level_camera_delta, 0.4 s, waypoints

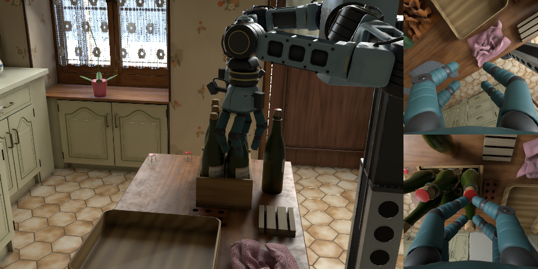R 108 383 1318, 0 100 0, -8 0 -100, 4, tips 18 -10 131, 19 10 131, -19 11 131, -19 -13 131. L 87 331 849, 0 100 0, 67 0 75, 38, tips 19 27 131, 19 -27 131, -19 -27 131, -19 26 131. Base. Camera 724, 0 34 94, 100 -1 0

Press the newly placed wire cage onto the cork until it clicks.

R500510500500500500499t500501500i500500500m500499500r500503500 L500500500500500500501t500500500i500499500m500500500r500500500
